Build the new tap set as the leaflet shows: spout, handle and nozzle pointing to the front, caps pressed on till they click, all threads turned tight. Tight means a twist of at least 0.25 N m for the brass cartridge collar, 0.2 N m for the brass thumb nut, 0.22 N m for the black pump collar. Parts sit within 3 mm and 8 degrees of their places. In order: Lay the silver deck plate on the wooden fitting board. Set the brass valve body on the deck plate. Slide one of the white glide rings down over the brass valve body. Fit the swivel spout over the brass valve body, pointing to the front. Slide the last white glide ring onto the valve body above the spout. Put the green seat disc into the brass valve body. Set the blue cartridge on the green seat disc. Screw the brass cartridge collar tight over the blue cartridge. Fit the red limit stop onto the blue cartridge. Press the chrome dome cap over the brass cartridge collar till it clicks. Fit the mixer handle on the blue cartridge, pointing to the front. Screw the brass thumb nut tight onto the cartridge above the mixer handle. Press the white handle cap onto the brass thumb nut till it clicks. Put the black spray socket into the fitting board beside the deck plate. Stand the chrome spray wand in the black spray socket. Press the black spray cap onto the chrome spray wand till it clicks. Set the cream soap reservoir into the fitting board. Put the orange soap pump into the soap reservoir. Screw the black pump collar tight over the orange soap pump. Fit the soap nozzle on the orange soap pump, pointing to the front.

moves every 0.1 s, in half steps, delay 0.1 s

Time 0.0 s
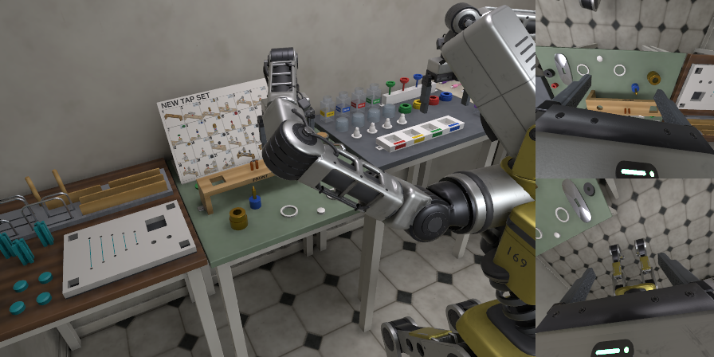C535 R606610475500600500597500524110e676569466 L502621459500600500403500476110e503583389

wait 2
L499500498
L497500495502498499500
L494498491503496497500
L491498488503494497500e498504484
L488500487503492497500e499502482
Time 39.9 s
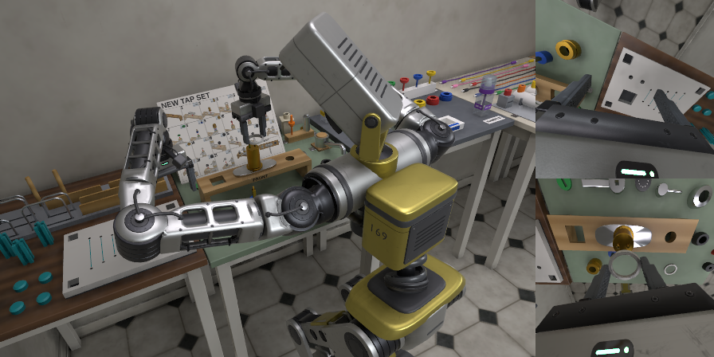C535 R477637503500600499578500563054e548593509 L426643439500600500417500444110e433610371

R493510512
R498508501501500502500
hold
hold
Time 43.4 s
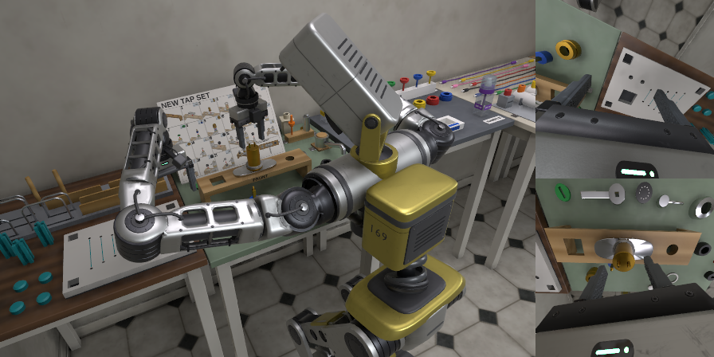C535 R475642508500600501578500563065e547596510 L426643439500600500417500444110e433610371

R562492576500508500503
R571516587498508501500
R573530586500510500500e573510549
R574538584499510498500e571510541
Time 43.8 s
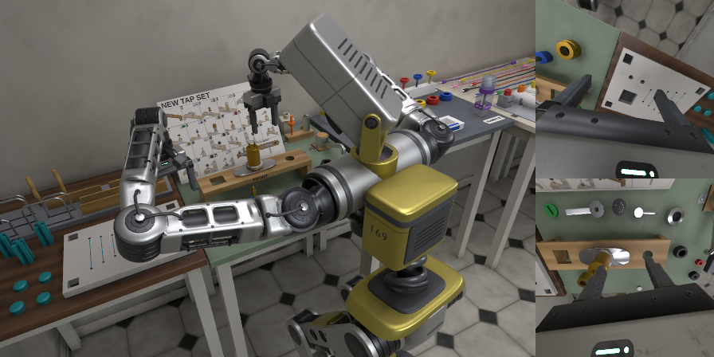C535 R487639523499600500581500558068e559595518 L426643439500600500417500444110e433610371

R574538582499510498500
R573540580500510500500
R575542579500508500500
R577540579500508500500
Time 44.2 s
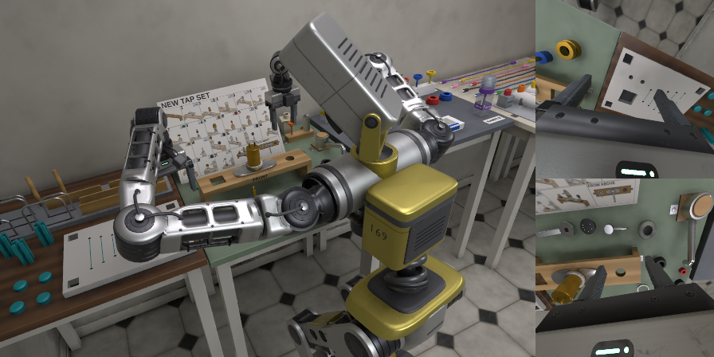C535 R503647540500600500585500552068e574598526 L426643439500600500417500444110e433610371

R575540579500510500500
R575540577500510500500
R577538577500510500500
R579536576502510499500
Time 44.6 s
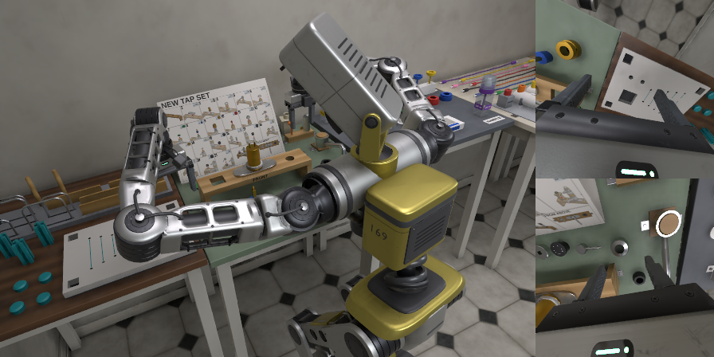C535 R519656557499600500589501546068e587604531 L426643439500600500417500444110e433610371

R574536573502508499500e538514504
R559530559499506498500e525512501
R543522542500506500500
R523516523
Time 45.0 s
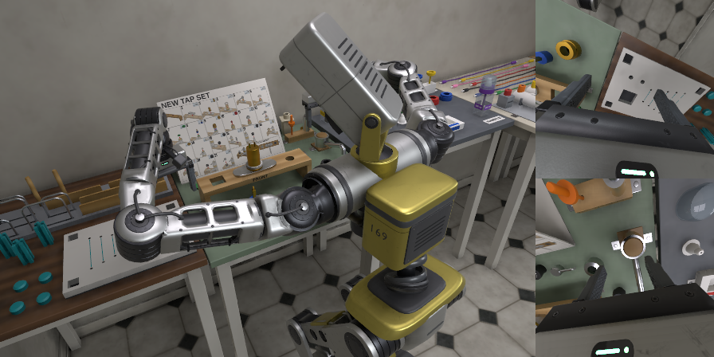C535 R535663572500600500591500541068e595608532 L426643439500600500417500444110e433610371

R508512508
R500506500
hold
hold
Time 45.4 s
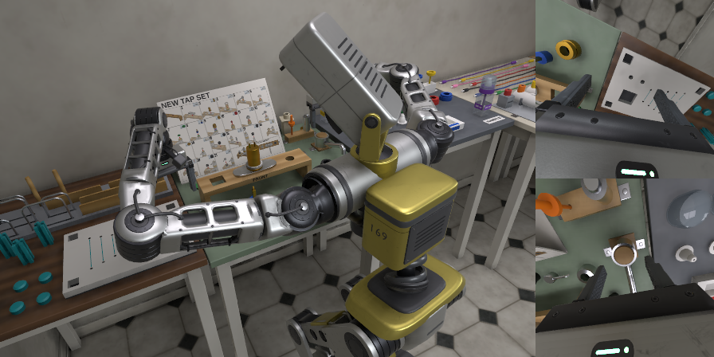C535 R538666575500600500592500539068e596610533 L426643439500600500417500444110e433610371

R498518501
R496538501499498498500
R498554501
R500556500
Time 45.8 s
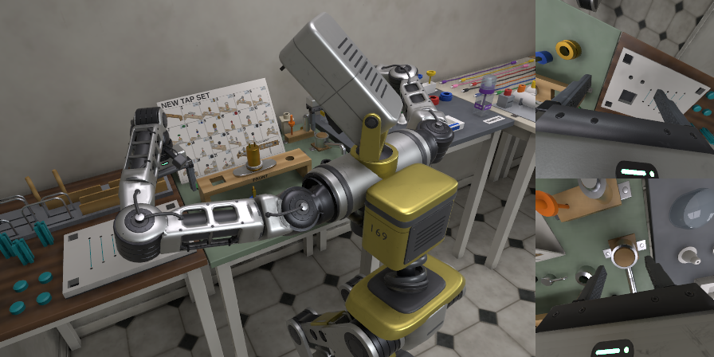C535 R538670575500600500592500540068e596612533 L426643439500600500417500444110e433610371

R500554500
R500548500
R500536500
R500524500
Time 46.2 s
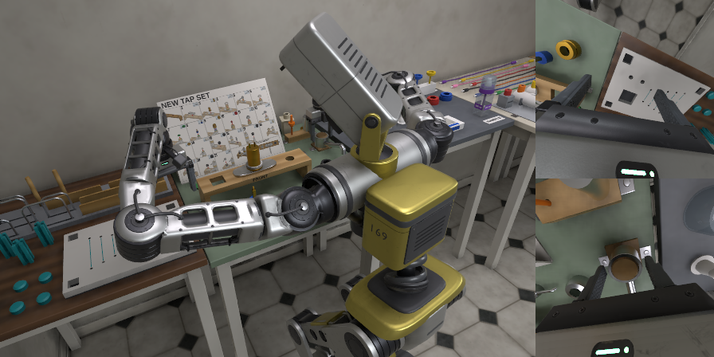C535 R537681575501600500592500540068e595617534 L426643439500600500417500444110e433610371

R500512500
hold
hold
R500500500500500500480
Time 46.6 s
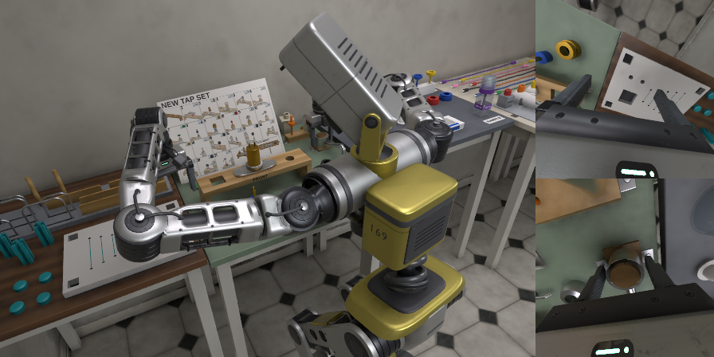C535 R537685575500600500592500540068e595618534 L426643439500600500417500444110e433610371

hold
hold
hold
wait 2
R500482500500500500504
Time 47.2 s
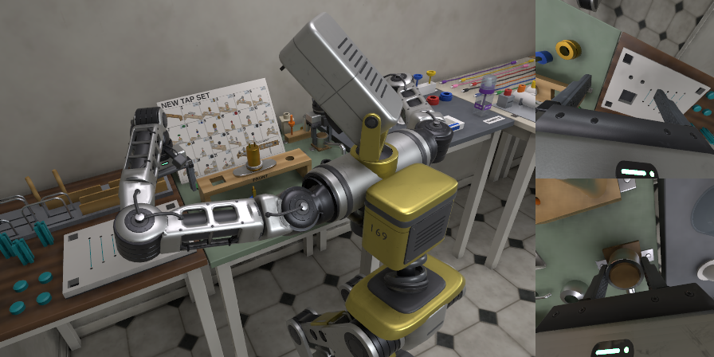C535 R537685575500600500592500540055e595618534 L426643439500600500417500444110e433610371

R500466500
R500454500
R500454500
R500454500
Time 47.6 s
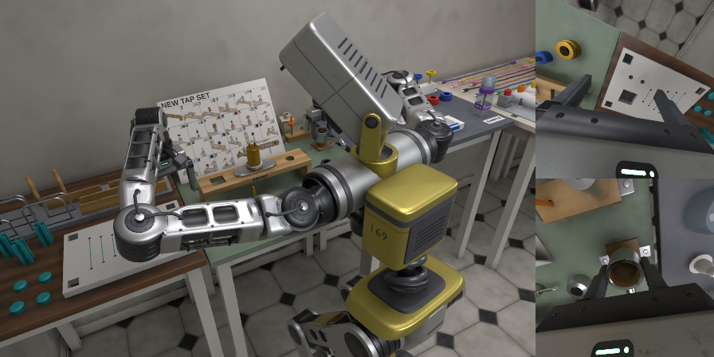C535 R537678575500600500592500540055e596616533 L426643439500600500417500444110e433610371

R497454497
R483454484
R466454468e488470493
R447450448
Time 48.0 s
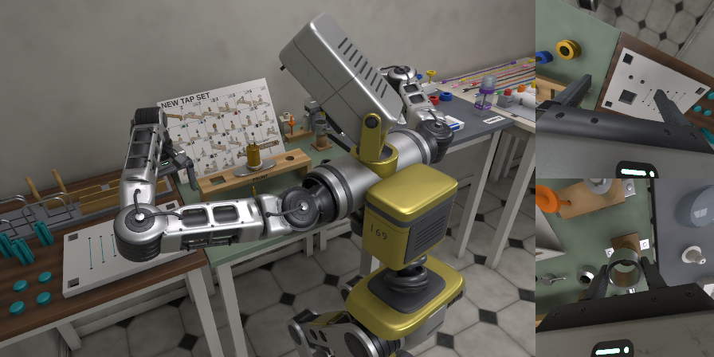C535 R535668573500600500592500540055e595612533 L426643439500600500417500444110e433610371

R435444435
R428442426
R428442426
R430442426500498500500
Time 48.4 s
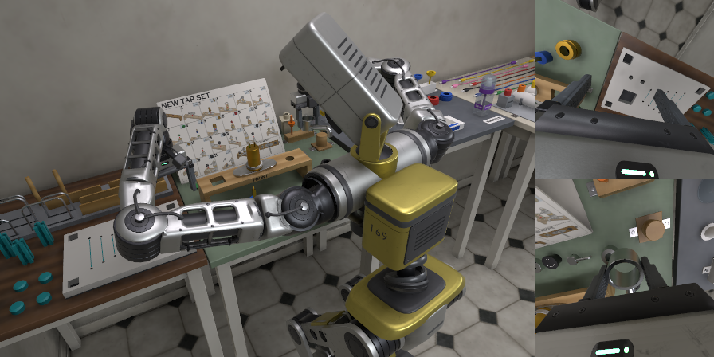C535 R521657559501600501592499540055e589605531 L426643439500600500417500444110e433610371

R430440426
R430442424500500500500
R430446424e440464471
R431454419500500500500e439466467
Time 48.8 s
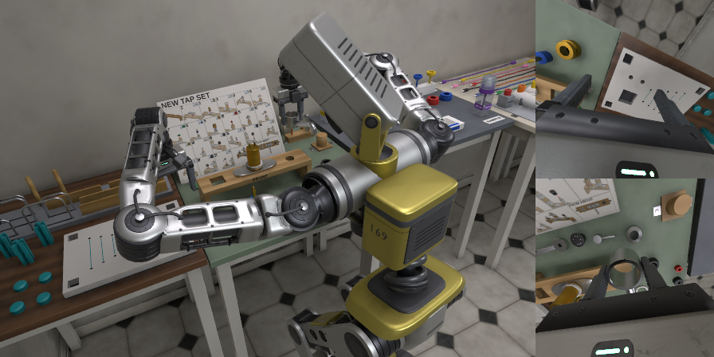C535 R506644543501600501591499541055e577599527 L426643439500600500417500444110e433610371

R428462416
R425470415
R425478415500500500500
R425484415
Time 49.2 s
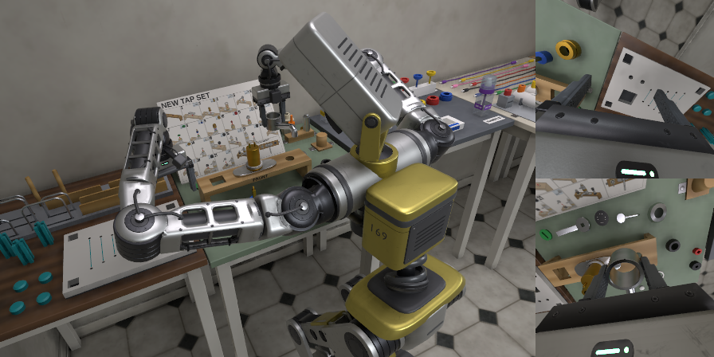C535 R490637525501600501591499541055e563593520 L426643439500600500417500444110e433610371

R428490418
R440496431
R456500452
R477504475
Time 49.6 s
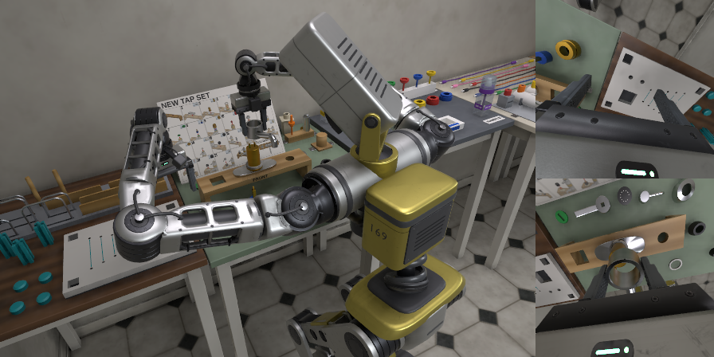C535 R476635509501600502591498540055e548592509 L426643439500600500417500444110e433610371

R492508492
hold
hold
R502498499502500499500
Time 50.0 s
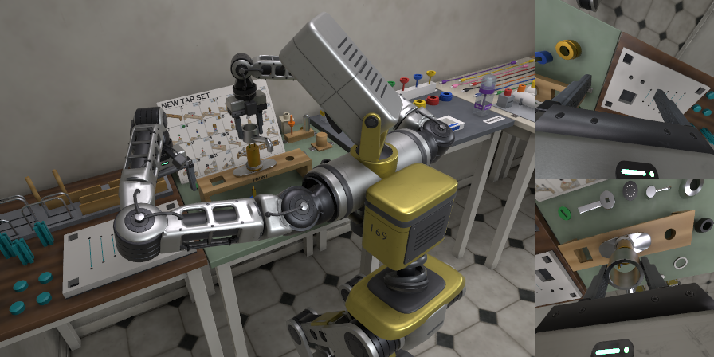C535 R474637507501600501591499540055e545593507 L426643439500600500417500444110e433610371

hold
R500498500
R500502500
R500514500496498499500
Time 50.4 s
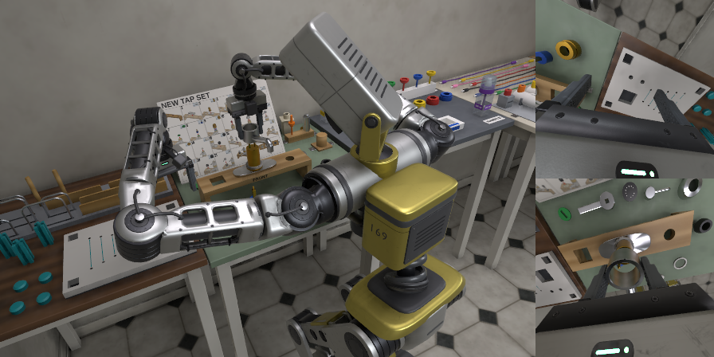C535 R474636507501600503591498540055e545593506 L426643439500600500417500444110e433610371

R501526502494496500500
R501532502
R501530502
R500524500
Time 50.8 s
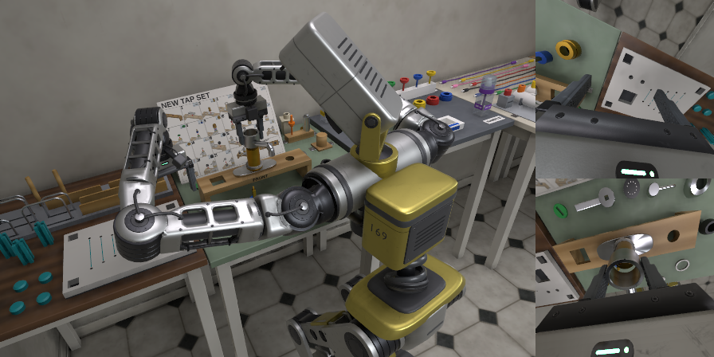C535 R475642507501600500591499542055e546596508 L426643439500600500417500444110e433610371

R500522500
R502532499e502508506
R500546500e502512508
R500554500
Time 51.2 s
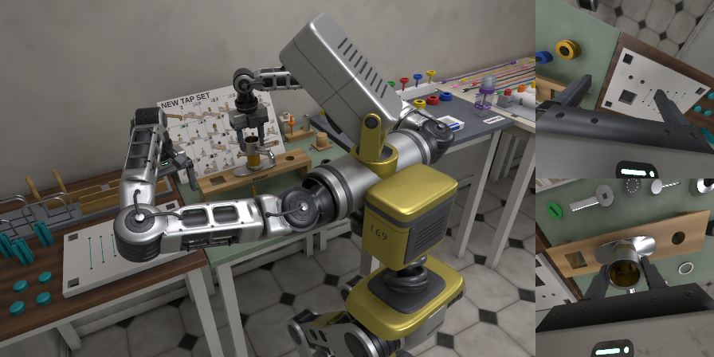C535 R475649507501600500591499542055e546598510 L426643439500600500417500444110e433610371

R500552500
R500538500
R500522500
hold
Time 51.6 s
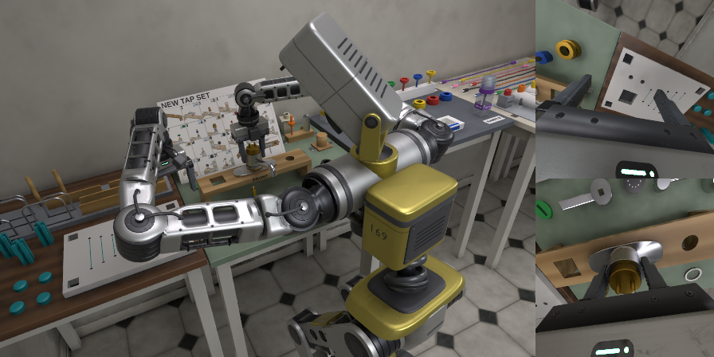C535 R474659507501600500591499542055e546602512 L426643439500600500417500444110e433610371

R500502500
hold
hold
R502502499500500500510
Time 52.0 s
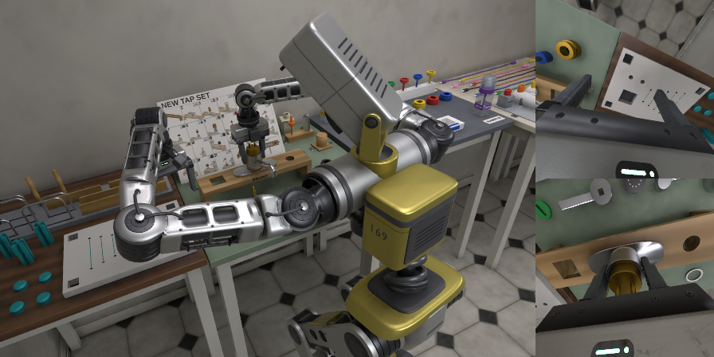C535 R474659507501600500591499542055e546602512 L426643439500600500417500444110e433610371

hold
R500502500
hold
R500488500
R500468500
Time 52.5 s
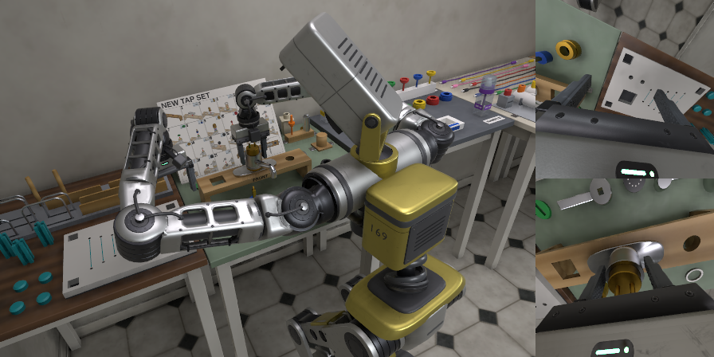C535 R475659507501600500591499542065e546603512 L426643439500600500417500444110e433610371

R500448500
R499438498
R502436499
R506436498
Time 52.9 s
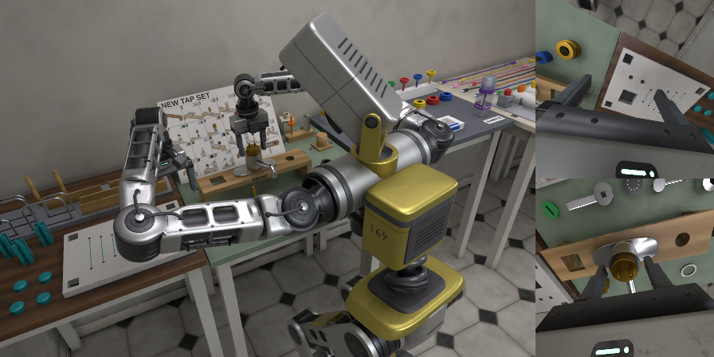C535 R475650507501600500591499542065e546599511 L426643439500600500417500444110e433610371

R528450495
R562474485
R588508482
R596542480e586490551
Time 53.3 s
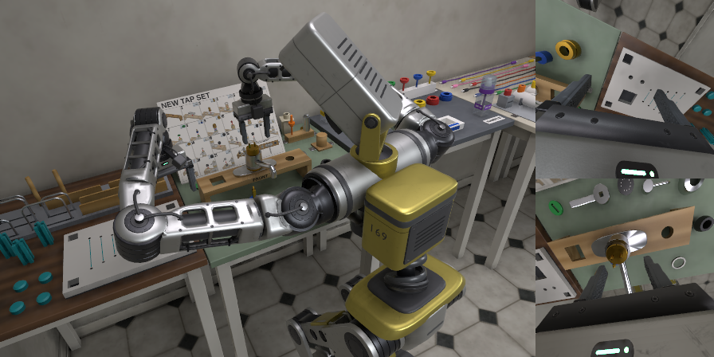C535 R481640506501600500591499542065e552593512 L426643439500600500417500444110e433610371

R594564479500502500503
R592572479
R590574482
R590572482
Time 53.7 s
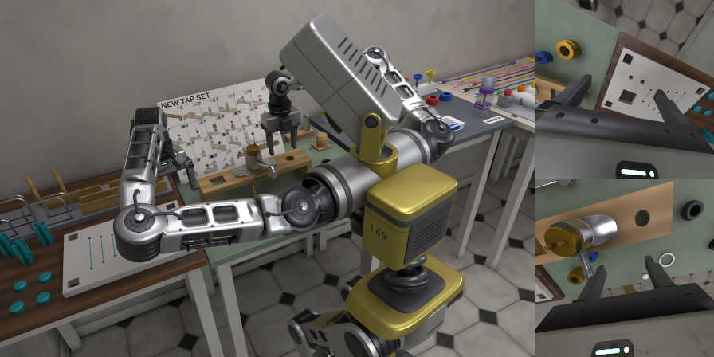C535 R501651501500600500591500541068e570593523 L426643439500600500417500444110e433610371

R592572479
R592572479
R590572482e562522516
R586570481500500500500
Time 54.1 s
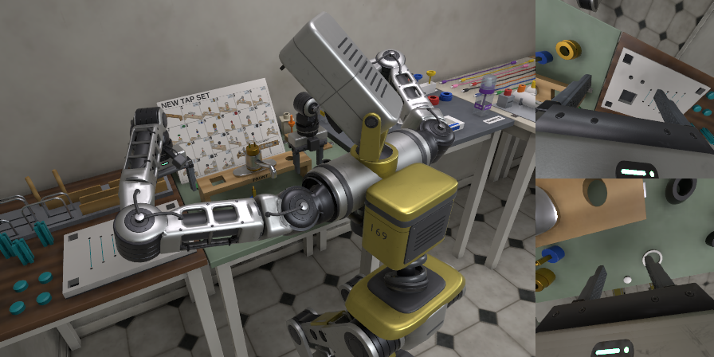C535 R521667497500600500591500541068e584598529 L426643439500600500417500444110e433610371

R574564484
R557552487
R535536493
R515522496
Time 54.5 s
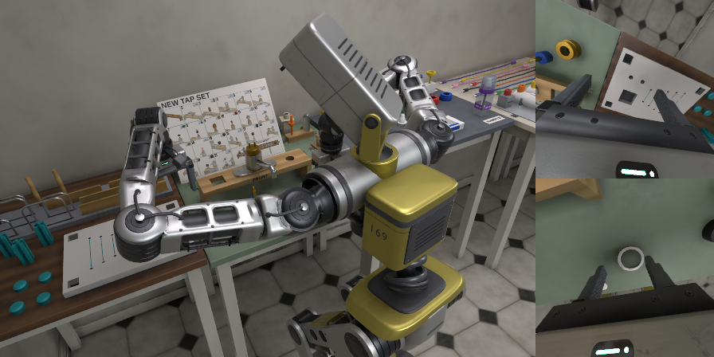C535 R536680494500600500591500541068e594604531 L426643439500600500417500444110e433610371

R504510501
hold
hold
hold
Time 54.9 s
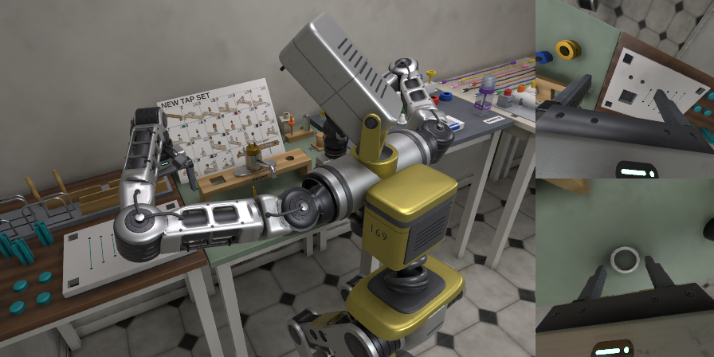C535 R538683494500600500591500541068e595605531 L426643439500600500417500444110e433610371

R500516500
R500530500
R500530500
R501520502
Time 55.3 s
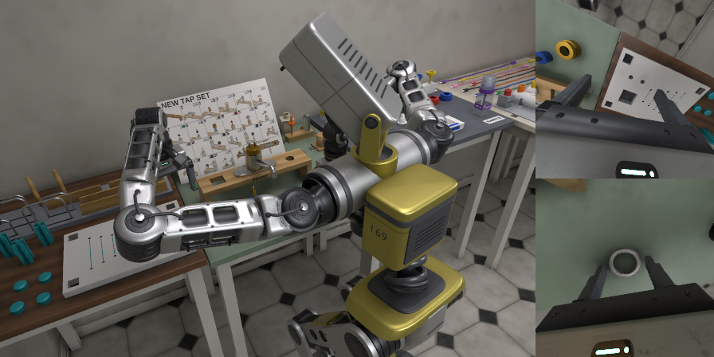C535 R538687494500600500591500541068e594607532 L426643439500600500417500444110e433610371

R501512502
hold
hold
R500498500500500500483
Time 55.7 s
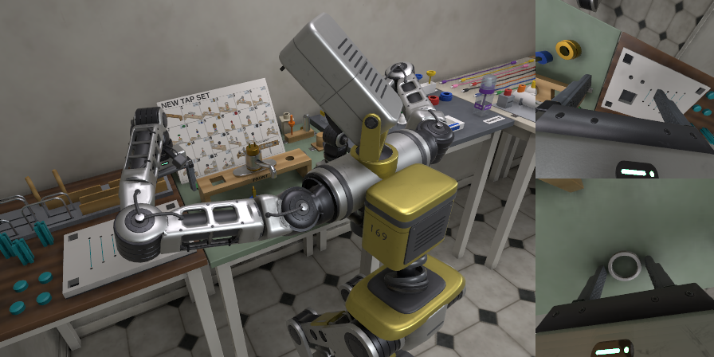C535 R539689494500600500591500541068e594609532 L426643439500600500417500444110e433610371

hold
hold
hold
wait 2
R490482501
